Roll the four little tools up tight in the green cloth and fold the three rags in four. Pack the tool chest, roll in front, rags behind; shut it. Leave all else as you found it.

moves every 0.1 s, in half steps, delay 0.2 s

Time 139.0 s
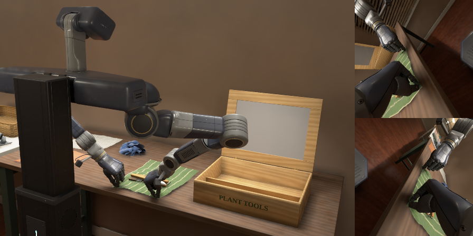C514 R478672606516594531411500545000t514540626i516554626m506543574r491540566l479539560e544581539 L432672629516594531411500545000t514462626i516446626m506457574r490460566l479461560e347573648

Rm500500497r500500497 Lt502486495i502512496m500500497r500500497l500500498
Rm500500497r500500497l501501497 Lt503480492i503519493
Rm500500497 Lt503478492i504519492m500500497r500500497l501500497
Rm500500497r499500497l500500498 Lm500500497r500500497
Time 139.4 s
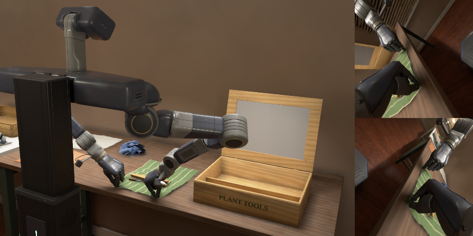C514 R478672606515594531411500545000t514540625i516552626m506543571r491540563l479539557e544581539 L432672629516594531411500545000t514461625i516447626m506457574r490460565l479461559e347573648

Rm500500497r499500497l500500498 Li501518492m500500497r500500497l501499497
Rm500500497l500500498 Lm500500497r500500497
Rm500500497r500501497l500501498 Lm500500497r500500497l500500498
R501500499m500500497l500501498 L499500501499500501500m500500497l500500498
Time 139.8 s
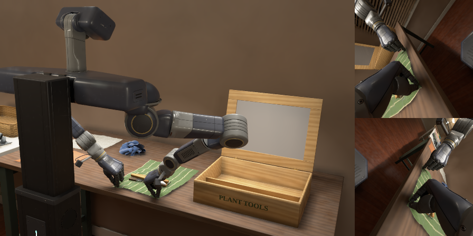C514 R478672606515594531411500545000t514540625i516552626m506543567r490540560l479540554e544581539 L432672629516594531411500545000t513460625i516447626m506456569r490460562l479460556e347574648

R501496501496500502500m500501498 L500496503497500503500m500500497r500499497l500500498
R502490504494500503500r500501499l500501499 L502490504494500503500m500500497l500499498
R503482506494500503500t502516495i502485495m500501499 L503484506494500503500t504484495i503514495l500499498
R503478506492500503500t502512497i502490497r500502499 L502478507493500504500t503489497i502510497m500499498r499499499
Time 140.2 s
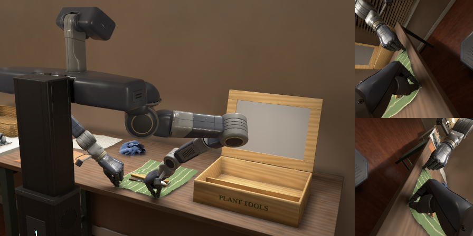C514 R478672606515594530411500545000t514540625i516553626m506544564r490541557l478541552e544579540 L432672629515594530411500545000t513460625i516447626m506456566r490460559l479460553e348572648

R502476507490500505500t502512496 L503476508490500505500l500499499
R503476508490500505500 L504476507490500505500r499498499
R503480508492500503500m500500501 L504478507492500503500t502488496
R503484506494502503500r499500501 L503482506494500503500r500499500
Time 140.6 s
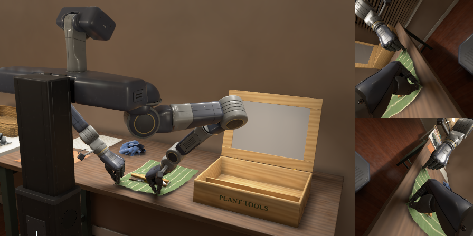C514 R479668607512596524411500545000t514540626i517553626m506545563r490542556l478542551e542566551 L433668631512596524411500545000t513461626i517447626m506456563r490459557l478459551e354562650

R502486504496502502500 L502488504496500502500m500500501
R501490501497500503500 L501492501
hold
hold
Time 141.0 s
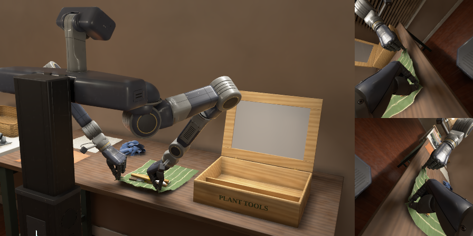C514 R479664609510598519411500545000t514539626i517552626m506545564r490542557l478542551e537553560 L434664632510598519411500545000t513461625i517448626m506455563r490457556l478458551e359555650

hold
hold
hold
R500500497 L500500497
hold
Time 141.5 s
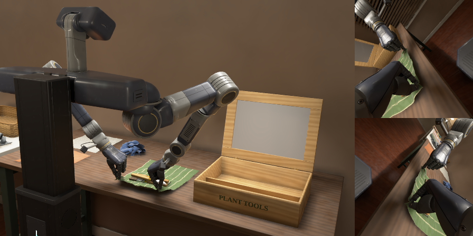C514 R480664609509598518411500545000t514539626i517552626m506545564r489542557l478542551e535551562 L434664632510598519411500545000t513461625i517448626m506455564r490457556l478458551e359554650

R500500497
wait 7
Le500504500
hold
Le497504500
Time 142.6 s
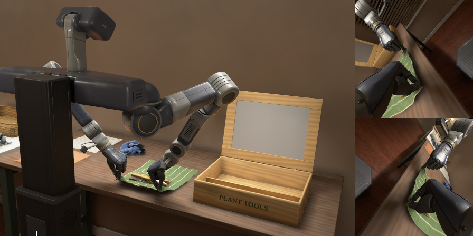C514 R480664609509598518411500545000t514539626i517552626m506545564r489542557l478542551e535551562 L434664632510598519411500545000t513461625i517448626m506455564r490457556l478458551e360554650

hold
Le497506500
hold
Le494506500
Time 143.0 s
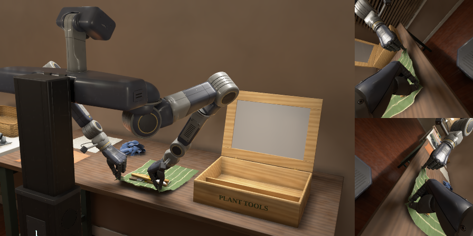C514 R480664609509598518411500545000t514539626i517552626m506545564r489542557l478542551e535551562 L434664632510598519411500545000t513461625i517448626m506455564r490457556l478458551e359555650

hold
Le494506500
Le490512499
L500500497
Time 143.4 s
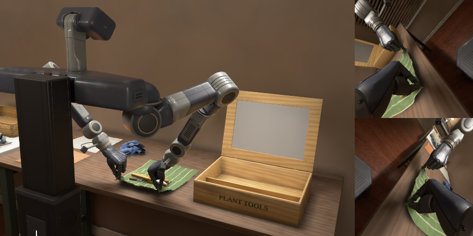C514 R480664609509598518411500545000t514539626i517552626m506545564r489542557l478542551e535551562 L434664632510598519411500545000t513461625i517448626m506455564r490457556l478458551e358555650

Re503506497
hold
Re505508494
hold
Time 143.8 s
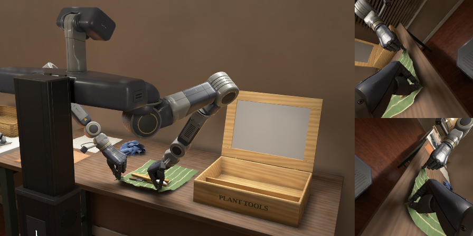C514 R480664609509598518411500545000t514539626i517552626m506545564r489542557l478542551e536551562 L434664632510598519411500545000t513461625i517448626m506455564r490457556l478458551e357556650

hold
Re501504499
hold
Re503504497
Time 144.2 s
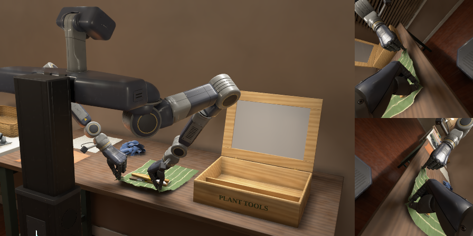C514 R480664609509598518411500545000t514539626i517552626m506545564r489542557l478542551e537552561 L434664632510598519411500545000t513461625i517448626m506455564r490457556l478458551e357556650

hold
Re503504497
hold
Re501504499
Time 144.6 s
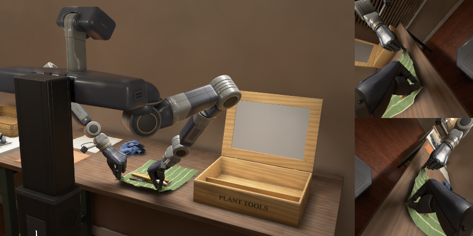C514 R480664609509598518411500545000t514539626i517552626m506545564r489542557l478542551e537553560 L434664632510598519411500545000t513461625i517448626m506455564r490457556l478458551e357556650

Re503504497
Re504506496 Le489510498
hold
Re501504499
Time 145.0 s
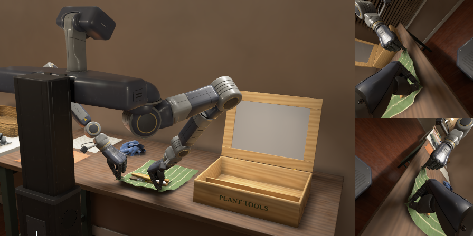C514 R480664609509598518411500545000t514539626i517552626m506545564r489542557l478542551e538554559 L434664632510598519411500545000t513461625i517448626m506455564r490457556l478458551e357556650

Re503506497
Re504510493
Re505510491
Re505510491
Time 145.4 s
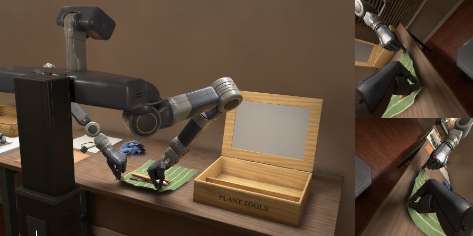C514 R480664609509598518411500545000t514539626i517552626m506545564r489542557l478542551e539555558 L434664632510598519411500545000t513461625i517448626m506455564r490457556l478458551e356557650

R499496499e508514488 L500496500499500501500e491506497
R502492504496500502500e512520478 L502492504494500503500e474520495
R507486510492500503500e515526470 L500486511490500505500e459534491
R515482514487500505500e514528467 L502480518487500505500e457538490
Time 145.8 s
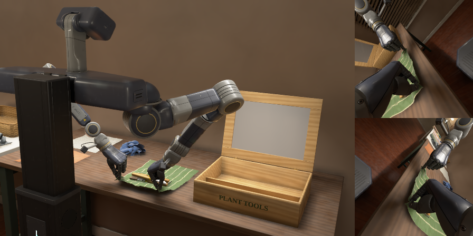C514 R480664609509598518411500545000t514539626i517552626m506545564r489542557l478542551e540557556 L434664632509598519411500545000t513461625i517448626m506455564r490457556l478458551e356557650

R516478518485500508500e511526477 L504476523485500508500e467534491
R518476522483500509500e507522487 L505476527483500509500
R519476526482500508500e503518500 L509478531483500509500
R519480529482500508500e498520514 L511480532483500509500
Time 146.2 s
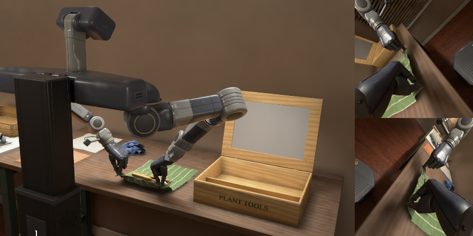C514 R482660612505599510411500545000t514539625i517552626m506545564r489542557l478542551e542562550 L435660636505599510411500545000t513461625i517448626m506455564r490457556l478458551e348564648

R518484531483500509500t501514496i501488496e496516519 L512484534483500509500t502486496i501512496
R518488531483500509500t502516495i502486495r500501499 L514488535483500509500t503484495i502513495m500500499
R518492533483500506500t502517494i502484494m500500499 L514492535483500509500t503482494i502515494
R518498533483500506500t503519493i503482493 L515498533485500508500t504481493i503517493r500500499
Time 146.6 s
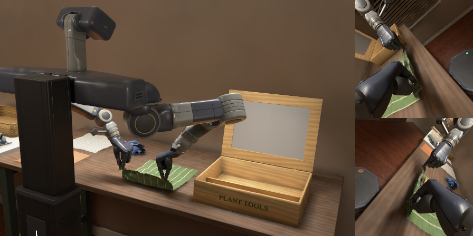C514 R486656618498600497411500545000t514540625i517553626m506545564r489542557l478542551e542566551 L437656642498600497411500545000t513461625i517447626m506455564r490457556l478458551e349568649

R518502533485500508500t503520492i504481492 L514504535485500508500t504480492i503519492
R518508533485500508500t503521492i504480492 L515508536483500509500t504479492i504520492
R517512532483500506500 L515512533485500510500
R517516532483500506500 L515516533486500509500
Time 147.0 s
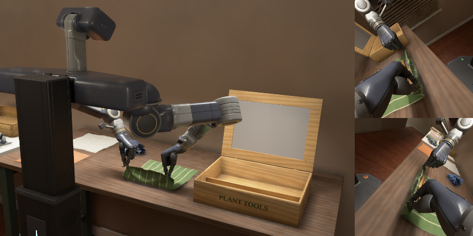C514 R490655625492598484411500545000t514541625i517553626m506545563r490543556l478542551e540570559 L441655649493598484411501545000t514459625i518446626m506455563r490457556l478458551e357573651

R517520529485500508500t503518493i504481493 L514518532486500509500
R515522528485500508500t503517494i503483494 L512522528485500508500
R514524526486500506500t503518493i504481493 L512524525486500506500t504481493i504519493r500499500
R512526525486500506500i503482493 L511528527488500507500t504480492i504519492
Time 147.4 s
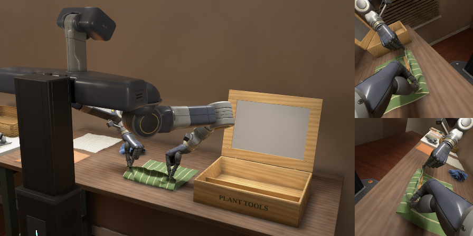C514 R493658632486595472411500545000t514541625i516553626m506545563r490543556l478542551e535577569 L444658657486595472411500545000t513459625i516447626m506455563r490457556l478458551e368579653

R511528521487500505500 L509528522488500507500t504481493i503518493
R509528514489500503500t502514495i502486495 L506528517489500506500t504479492i504519492
R507524507492500503500t500514495i497486494 L502524510493500504500i503520491
R506518503496500502500t501515494i497484493 L499518504497500503500i499520491
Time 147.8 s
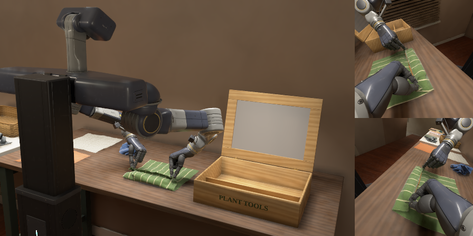C514 R496664637480591462411499545000t516542625i522552626m506545563r490543556l478542551e527585579 L447664662481591462411501545000t513459625i517447626m506455563r490457556l478458551e381587652

R501512499497500500500t504517494i501480492 L499512501499500501500
Rt504518493i501479491
R500502497
L497500497501500501500
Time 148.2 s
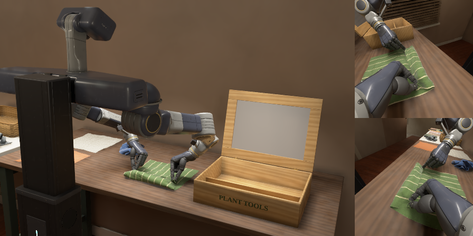C514 R497668639478588458411500546000t513543624i519554627m506545563r490543556l478542551e521591583 L448668663479588458411501545000t511457624i516445626m506455563r490457556l478458551e389592650

hold
hold
R501506499504500498500 L497504500504500498500
R503510500507500496500 L499510501508500497500
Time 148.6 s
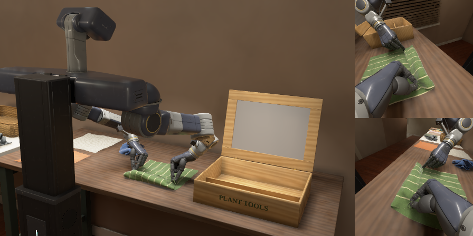C514 R497668639478588458411500545000t511543624i516555626m506545563r490543556l478542551e520591584 L448669663479588458411500545000t511457624i516445626m506455563r490457556l478458551e389592650

R501512501508500494500 L500512503510500495500
R501512501508500494500 L500512503508500497500
R501510499 L499508501507500498500
hold
